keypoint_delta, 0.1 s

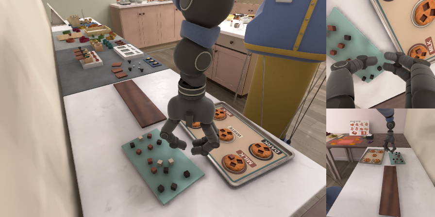R 56 385 346, 1 100 0, 98 -1 -20, 13, tips 0 -19 159, 15 17 161, -15 16 160. Camera 1219, -3 58 82, 100 5 0

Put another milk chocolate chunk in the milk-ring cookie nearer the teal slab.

R454501507505499501494499496t500500500i500500500m500500500
